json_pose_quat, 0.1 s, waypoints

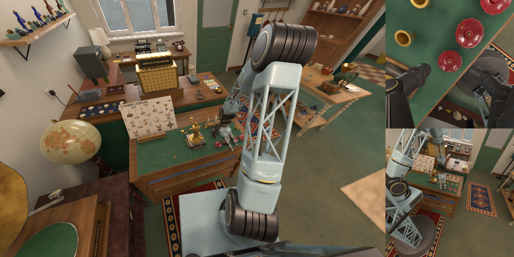R 575 -99 94, -1 0 -100, -76 -65 0, 69, tips 0 -47 175, 30 124 157, 0 45 178, -30 126 156. Base. Head -8 49. Camera 18 192 910, 65 -9 -75, -14 -99 0
{"arm": {"position": [0.575, -0.099, 0.094], "rotation": [0.001, -0.907, 0.421, 0.004], "gripper": 0.069, "thumb": [0.000, -0.047, 0.175], "index": [0.030, 0.124, 0.157], "middle": [0.000, 0.045, 0.178], "ring": [-0.030, 0.126, 0.156]}, "base": [0.000, 0.000, 0.000], "head": [-0.140, 0.854]}

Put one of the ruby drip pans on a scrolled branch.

{"arm": {"position": [0.575, -0.099, 0.090], "rotation": [-0.001, -0.905, 0.425, -0.002], "gripper": 0.070, "thumb": [0.000, -0.048, 0.175], "index": [0.030, 0.124, 0.158], "ring": [-0.030, 0.124, 0.156]}, "head": [-0.142, 0.854]}
